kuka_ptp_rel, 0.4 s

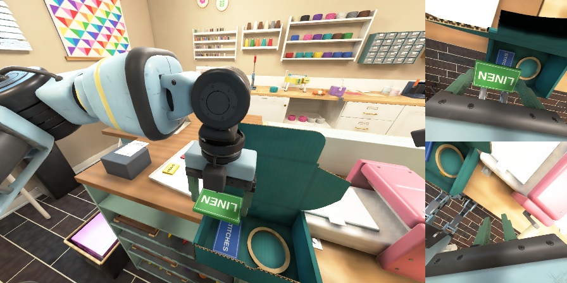R joints 147 54 -83 121 116 -105 20, 400 -238 1022, 1 0 -100, 77 -64 0, 24. L joints 147 27 -89 112 114 -93 86, 413 75 989, -1 1 -100, 1 -100 -1, 92. Torso joints 313. Base. Head 18 30. Camera 229 28 1239, 82 27 -50, 31 -95 0

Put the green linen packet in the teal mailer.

R: PTP_REL {A1 0.08, A2 -0.12, A3 0.03, A4 -0.09, A5 0.06, A6 -0.06, A7 0.06}
L: PTP_REL {A1 -4.17, A2 -10.97, A3 -3.61, A4 -5.29, A5 -4.96, A6 5.06, A7 4.58}
L: GRIP(82.5)
